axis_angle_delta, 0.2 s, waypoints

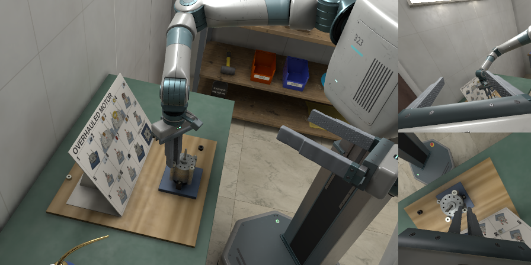R 555 -151 950, -4 9 -100, 94 35 0, 15. L 459 189 1391, 48 -87 -7, -85 -45 -27, 128. Base. Camera 840 540 1783, -34 -65 -68, -93 35 13

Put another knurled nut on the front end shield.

right position: -0.2 -0.1 -0.3; rotation: 0.00 0.00 -1.00 57.2; gripper: 0.0
left position: 0.1 0.0 0.0
base: 0.0 -0.1 0.0
